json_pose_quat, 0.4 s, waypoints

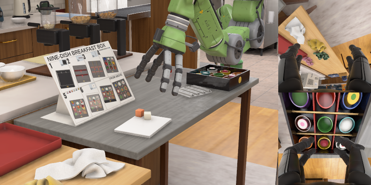R 260 -656 108, 0 -1 -100, 97 -25 0, 53, tips 18 -34 146, 18 34 146, -18 35 146, -18 -34 147. L 254 631 323, 27 26 -93, -69 72 0, 126, tips 18 74 147, 18 -74 147, -18 -74 147, -18 74 147. Base. Camera -78 1765 642, 30 -91 -28, -95 -32 0
{"right": {"position": [0.260, -0.656, 0.108], "rotation": [0.003, 0.790, 0.613, -0.002], "gripper": 0.053, "thumb": [0.018, -0.034, 0.146], "index": [0.018, 0.034, 0.146], "middle": [-0.018, 0.035, 0.146], "ring": [-0.018, -0.034, 0.147]}, "left": {"position": [0.254, 0.631, 0.323], "rotation": [0.178, -0.368, 0.910, 0.072], "gripper": 0.126, "thumb": [0.018, 0.074, 0.147], "index": [0.018, -0.074, 0.147], "middle": [-0.018, -0.074, 0.147], "ring": [-0.018, 0.074, 0.147]}, "base": [0.000, 0.000, 0.000]}

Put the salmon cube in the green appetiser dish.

{"right": {"position": [0.303, -0.563, 0.121], "rotation": [0.000, 0.555, 0.832, 0.000], "index": [0.018, 0.035, 0.146], "middle": [-0.018, 0.034, 0.146], "ring": [-0.018, -0.035, 0.146]}, "left": {"position": [0.254, 0.632, 0.322], "rotation": [0.178, -0.368, 0.910, 0.071]}}
